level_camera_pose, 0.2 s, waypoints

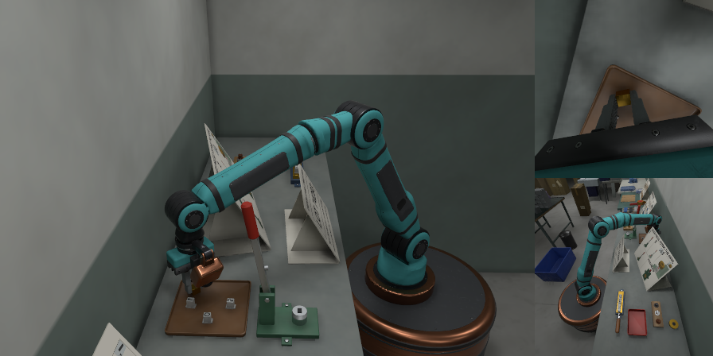R -197 770 904, 0 100 -1, 79 1 61, 23. Base. Camera 795, 0 45 89, 100 1 0
R451692476500600499579501561023 B500500500

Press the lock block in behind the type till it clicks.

R451690476500600499579501561014
